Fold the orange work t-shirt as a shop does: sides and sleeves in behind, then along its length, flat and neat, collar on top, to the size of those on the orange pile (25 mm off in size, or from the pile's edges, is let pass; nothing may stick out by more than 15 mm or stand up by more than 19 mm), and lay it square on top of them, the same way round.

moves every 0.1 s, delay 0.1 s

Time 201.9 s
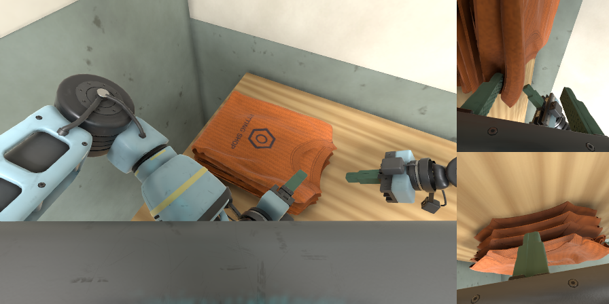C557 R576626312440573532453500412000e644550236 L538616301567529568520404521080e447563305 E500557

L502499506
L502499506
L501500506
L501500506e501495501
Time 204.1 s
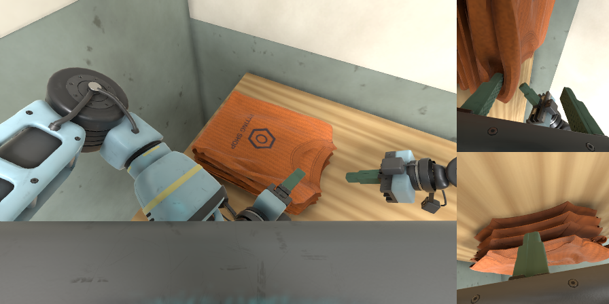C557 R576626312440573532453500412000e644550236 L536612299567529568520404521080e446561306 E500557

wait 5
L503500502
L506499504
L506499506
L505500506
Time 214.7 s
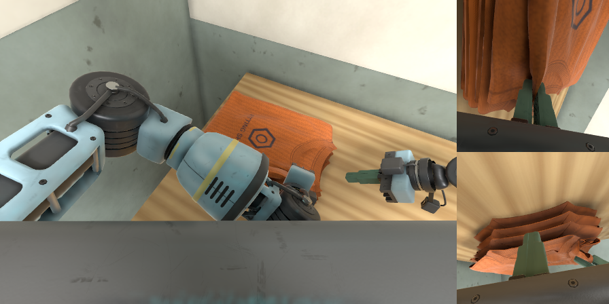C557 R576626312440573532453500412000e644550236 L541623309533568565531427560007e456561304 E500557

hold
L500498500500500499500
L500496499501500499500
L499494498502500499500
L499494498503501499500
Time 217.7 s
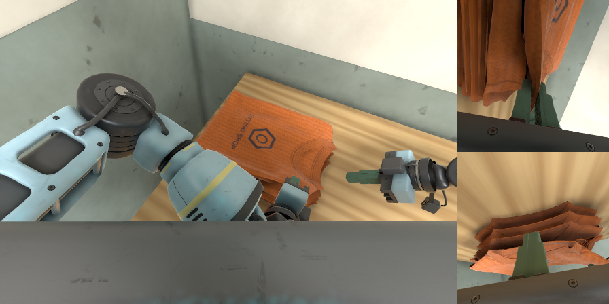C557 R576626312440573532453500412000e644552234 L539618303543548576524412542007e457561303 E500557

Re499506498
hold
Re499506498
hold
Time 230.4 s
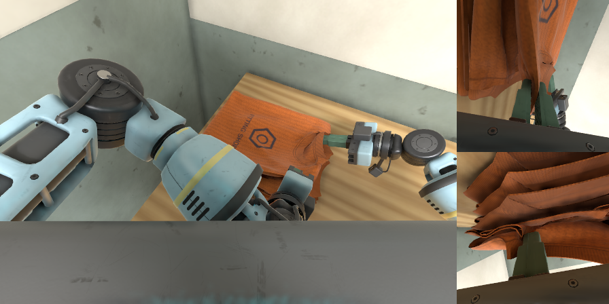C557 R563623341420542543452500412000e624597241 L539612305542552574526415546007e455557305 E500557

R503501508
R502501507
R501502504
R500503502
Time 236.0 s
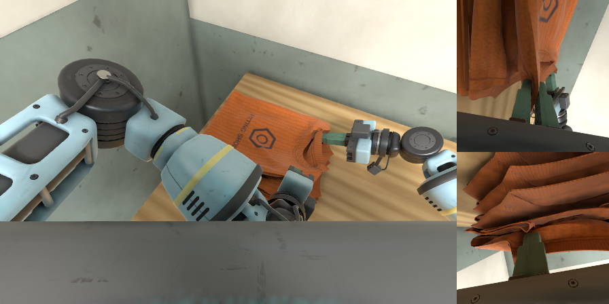C557 R563622342420542543452500412000e623596243 L539611305542552574526415546007e455557305 E500557

R504504509
R502505505
R501504502
R500505500500500499500
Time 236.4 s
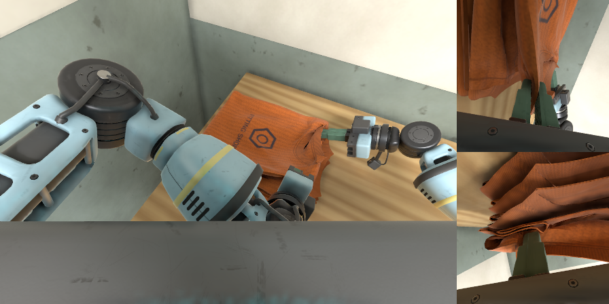C557 R565624346420542543452500412000e621598247 L539611305542552574526415546007e455557305 E500557

R500506500
R500504500500500500500
hold
hold
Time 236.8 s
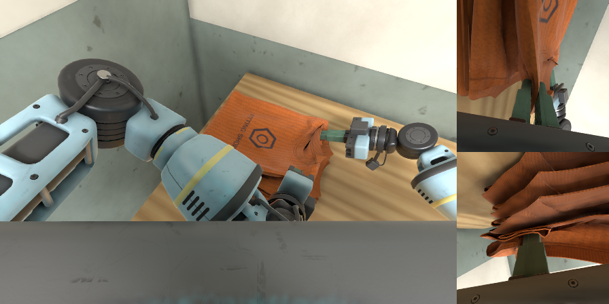C557 R565625346420542543453500412000e621598247 L539611305542552574526415546007e455557305 E500557

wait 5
R500502500
R500503500
hold
R501503500
hold
hold
R500503499
R499503498
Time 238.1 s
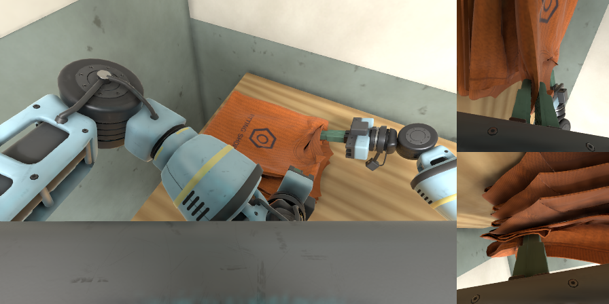C557 R565626347420542543453500412000e621598247 L539611305542552574525415546007e455557305 E500557

R498503496
R497503494
R496503493
R496503492
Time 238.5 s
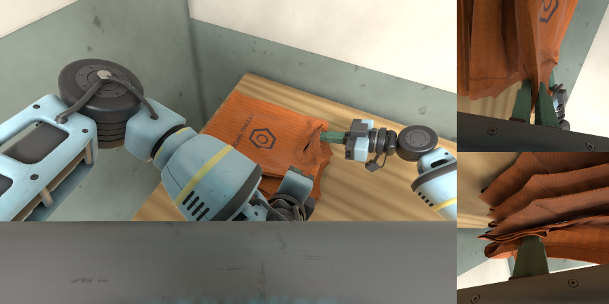C557 R564626345420542544452501412000e621598245 L539611305542552574526415546007e455557305 E500557

R496503492
R496503492
R496503492
R496503492
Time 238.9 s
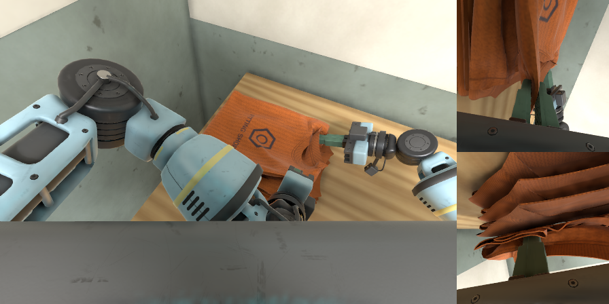C557 R562626342421542544452501412000e622598243 L539611305542552574526415546007e455557305 E500557

R496503494
R497503495
hold
hold
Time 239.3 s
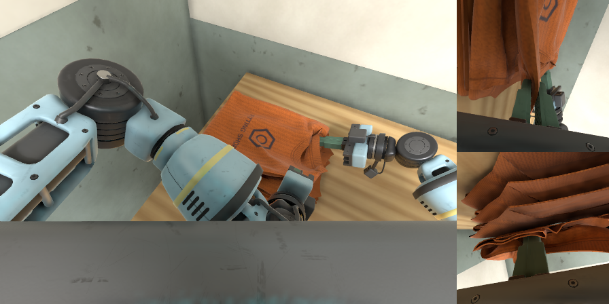C557 R562626341420542544452501412000e622598242 L539611305542552574526415546007e455557305 E500557

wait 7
R499500498
R500497499
R501496500
R503496500
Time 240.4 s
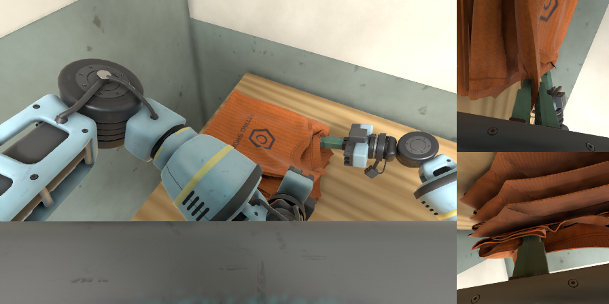C557 R562625341420542543452500412000e623598242 L539611305542552574526415546007e455557305 E500557

R505497499
R507498498
R510499497
R512500496
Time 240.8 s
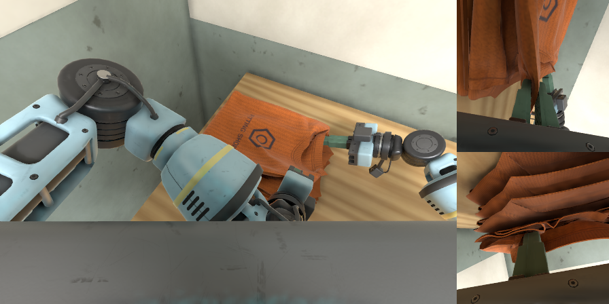C557 R564624340420543543452500412000e624597241 L539611305542552574526415546007e455557305 E500557

R513500495
R514500495e507493494
R515501495
R515502494
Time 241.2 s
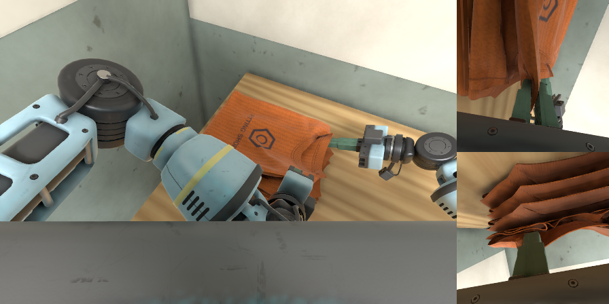C557 R570624338420543543452500412000e626595239 L539611305542552574526415546007e455557305 E500557

R515502493
R515501494
R515500493
R514500492
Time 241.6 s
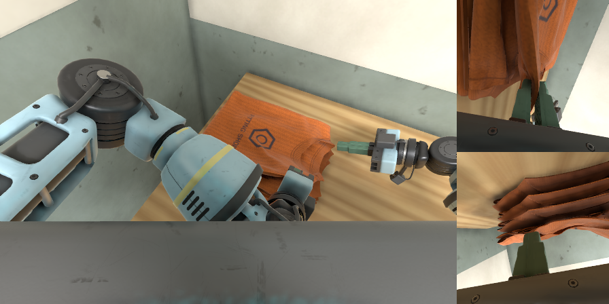C557 R577624335420543543453500412000e628593235 L539611305542552574526415546007e454557305 E500557

R515499492
R514499493
R508500495
hold
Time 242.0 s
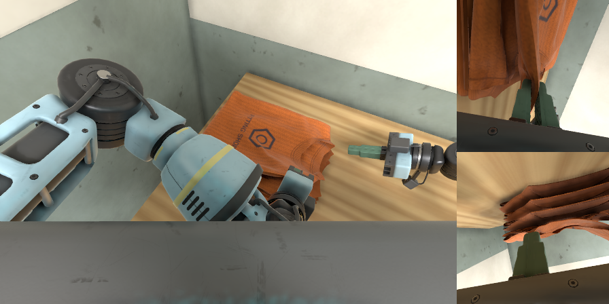C557 R583624332420543543453500412000e630591232 L539611305542552574526415546007e454557305 E500557

hold
hold
R499499498500500500540 L500501499501500500500
R498498496500500500540 L500503498502500499500
R498498494500500500540 L500505498502501499500
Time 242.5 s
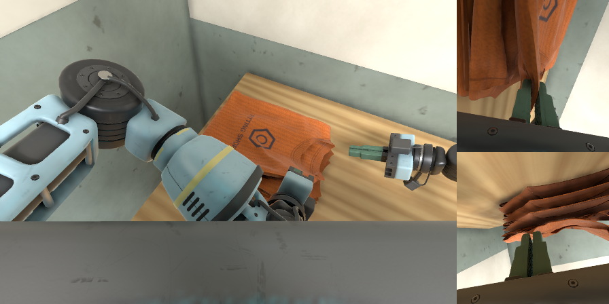C557 R583624331420543543453500412011e630591231 L539612305542551575525414545007e455557305 E500557

R497498492500500500540 L499505497503501498500
R496497489500500500540 L499507496504500498500
R496496487500500500540 L499508496504501498500
R496496487500500500540 L500508497505501497500
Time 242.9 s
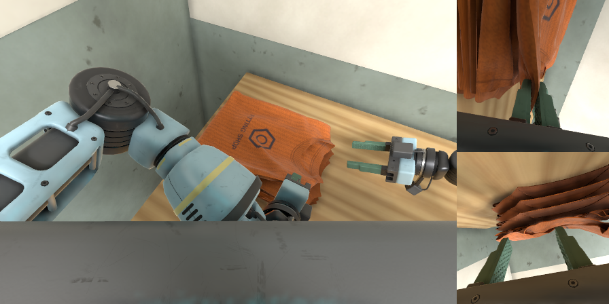C557 R581622327421543543452500412068e632589228 L539614303544547577523411540007e456559304 E500557

R495496488500500500535 L499508497505501497500e501513497
R495496488 L499508497505501497500e498516496
R495496487 L499507498505501497500e497517496
R495496487e504491490 L500507498505501497500e498517495
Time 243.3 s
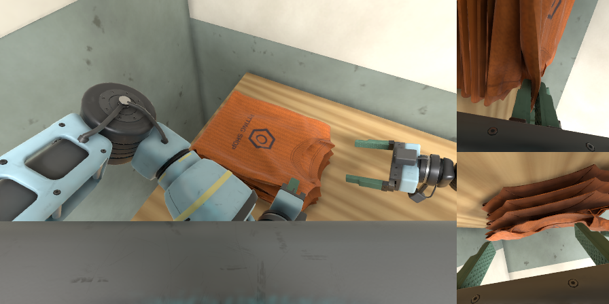C557 R579621321421543543452501412110e633587223 L538618302547538579520408533007e456565303 E500557

R495497488 L500508497505501497500e498517495
R496496489 L500506498505501497500e497515495
R497497490 L500505499504501497500e497514496
R498498493 L500503499503501498500e496512497
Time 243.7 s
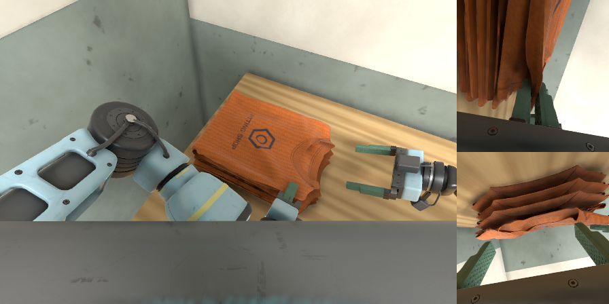C557 R577619316421543543452500412110e635583218 L538621301550530581516405526007e455572301 E500557

R498499495 L500503499502500499500
R499499498500500501500 L500501500501500499500
hold
R500500500
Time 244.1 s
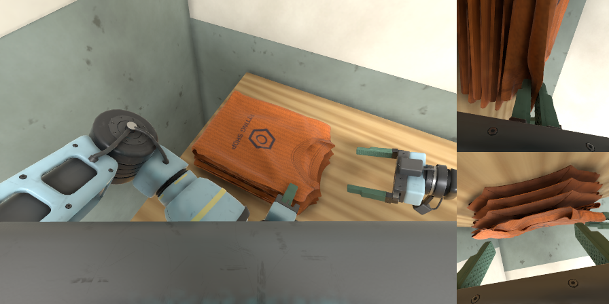C557 R577618314420542543452500412110e635582216 L538621301551527582514404523007e454575300 E500557

hold
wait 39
L500498500500500500509e496505498
L501497501500500500516e494507498
L500497501e496504499
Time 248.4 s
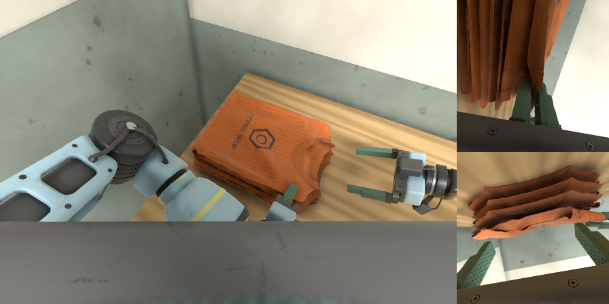C557 R577618314420542543453500412110e635582216 L538621301551527582514404523011e453576299 E500557

L500496501500500500507
L501496501
L501497501500500501505
L502497499498500501500
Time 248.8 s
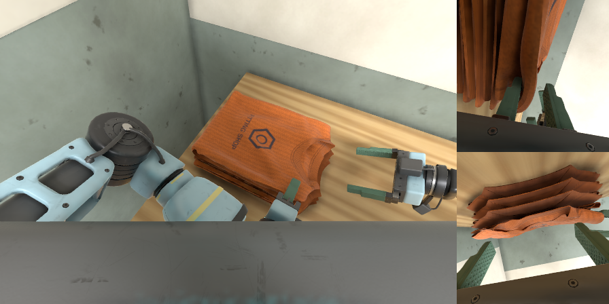C557 R577618314420542543453500412110e635582216 L538620302551527582514404523030e452577299 E500557

L502497496497501502505
L503497493496501503500
L504498491495502503505
L504499487493503504500
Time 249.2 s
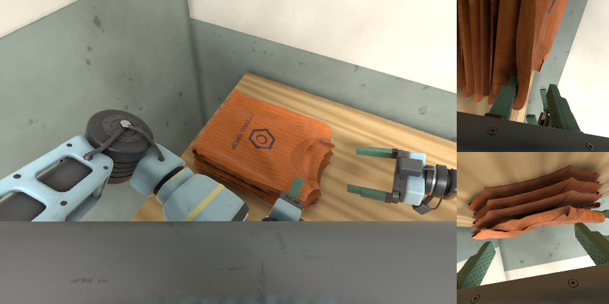C557 R577618314420542543453500412110e635582216 L539618300551532580517405527040e452576300 E500557

L504498485492503505505
L504498482492503505500
L503499482494504505504
L501498485495504504500e503495501
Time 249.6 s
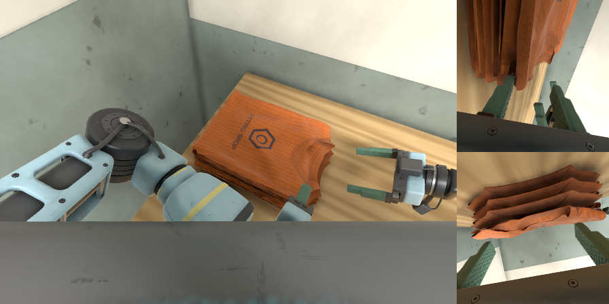C557 R577618314420542543453500412110e635582216 L541618294552544573525410536050e453575300 E500557

L499497488497503503503e502494502
L498496489498503502500
L497495490498503501503
L497493491498502501500
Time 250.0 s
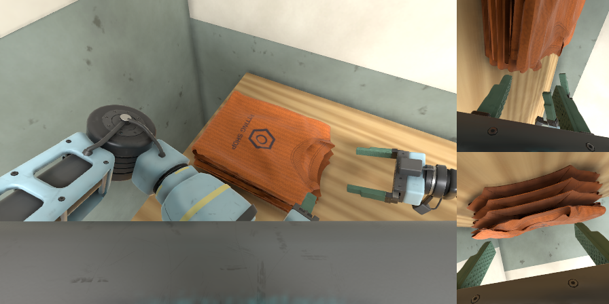C557 R577619314420542543453500412110e635583216 L541616287553551568532414540057e454573300 E500557

L497493493499502501500
L499496496
hold
hold
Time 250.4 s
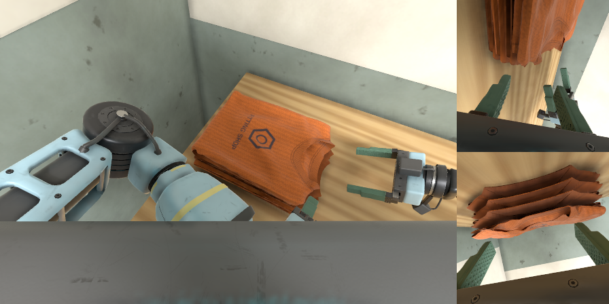C557 R577618314420542543453500412110e635583216 L540614284555552565534415540060e454572301 E500557

R497492503498501501500 L500495500500501499540
R495485506496501502500 L499490501500504498540
R493483508495501503500 L499488503500506498540
R491484510494502504500 L499489504500507498500
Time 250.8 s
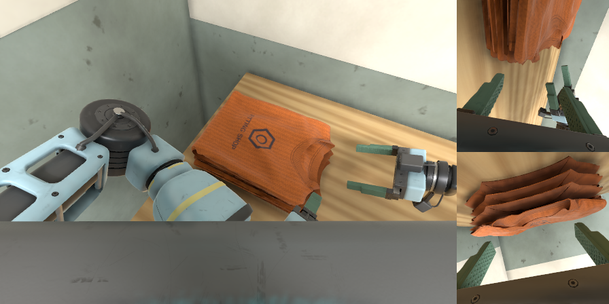C557 R575615316420542543452497412110e636581218 L540612285557552564534414539084e452571302 E500557

R489485513493503506500 L499490504501508497500
R487485515492503507500 L499490504501509497500
R485486517491503507500 L499491504500511497500
R483487519489504508500 L499490506500512496500e473481507
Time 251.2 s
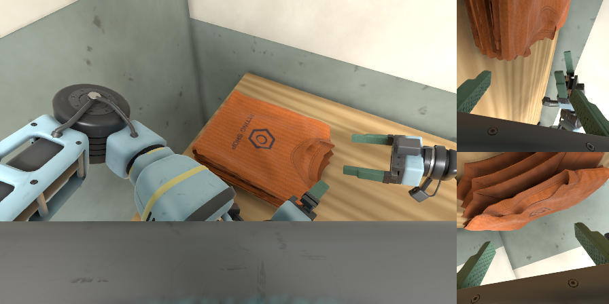C557 R571608321418540541449483415110e637579224 L539607286566549557535413534110e445565305 E500557

R482489520488504509500 L498492506500513495500e471482505
R481489521488504509500 L497493506501514495500
R480491521488504509500 L497494505501515495500
R480493521488504509500 L498494505500515495500
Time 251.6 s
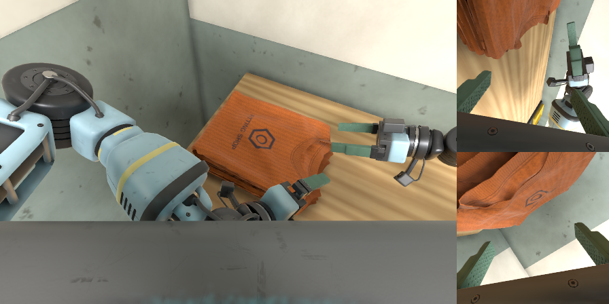C557 R563603330415536539448462423110e635582235 L539604289579543543535410526110e433558307 E500557

R481494522488504509500e489509525 L498495506500514495500
R481495522488504509500 L497496505501514495500
R481496521488505509500 L497497505501514496500
R481498521488505509500 L497498505500514496500
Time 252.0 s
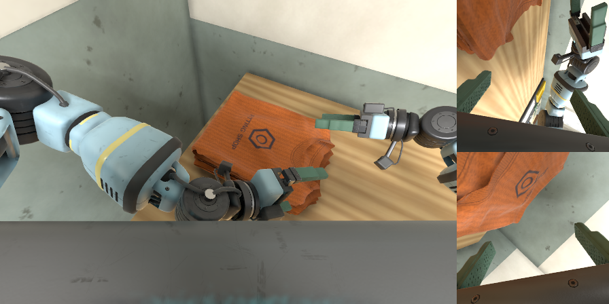C557 R554600340413531538451441435110e630587247 L537601291590536525533407518110e420556306 E500557

R481498522488504509500 L497498505500515495500
R481499522487504509500 L496499504500515495500
R481499522487504509500 L496499504501515495500
R481500521488505509500 L496500504501514495500
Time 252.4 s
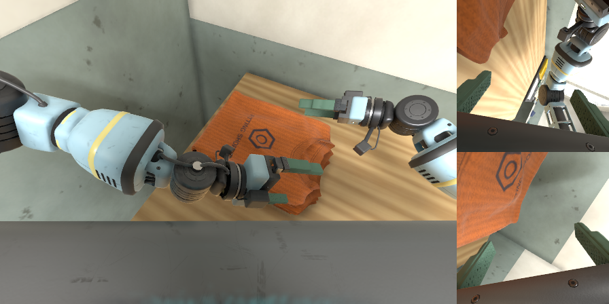C557 R546599349411526538457424452110e622591256 L536600294595530505529405510110e411558303 E500557

R481500522488505509500 L495500504501514495500
R482500522488504509500 L495500504500515495500
R482500522488504509500 L495500505500515496500
R481501522488505509500 L496500504501514496500
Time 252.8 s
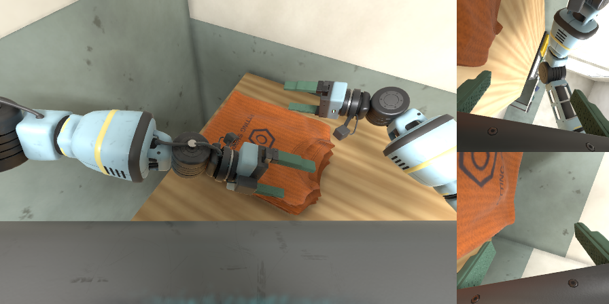C557 R537599359410521539466411470110e614594265 L534600296596523484523403503110e406567299 E500557

R482501521489505509500e483501517 L496500504501514495500
R483501519489504508500 L495501504500513495500
R485501518490503507500 L495500504500511496500
R487501516491503506500 L496500503501510497500
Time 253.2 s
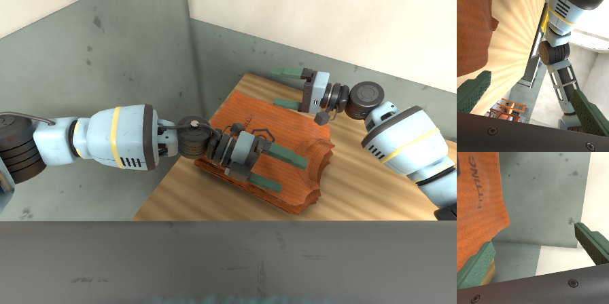C557 R529600368410516542478403489110e606595273 L532601298592517464517401497110e408574297 E500557

R489501513492503506500 L497500503501509497500
R491500511494503505500 L498500502500508498500
R492501509495502504500 L498500502500506498500
R494500507496502503500 L498500502500504498500
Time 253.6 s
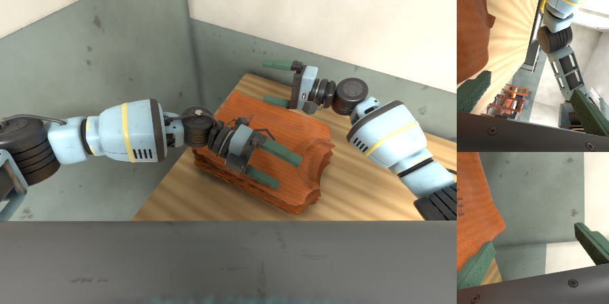C557 R524600374411513544487401502110e600596278 L530601300587513452512401495110e412576298 E500557

R497500504498501501500
L500500500500501500500
hold
L500500500
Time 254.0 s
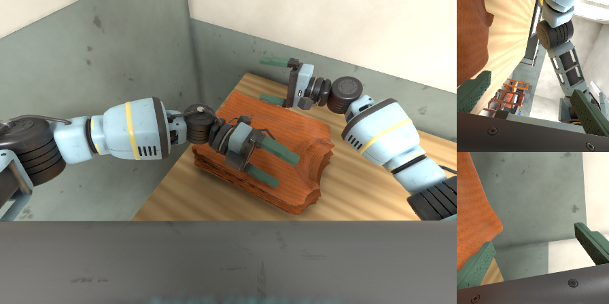C557 R522600376411512544489401505110e598595279 L530601300585511449510401494110e413576298 E500557

R500501500
R500502500 L500502500
R500505500 L500505500
R500508500 L500509500
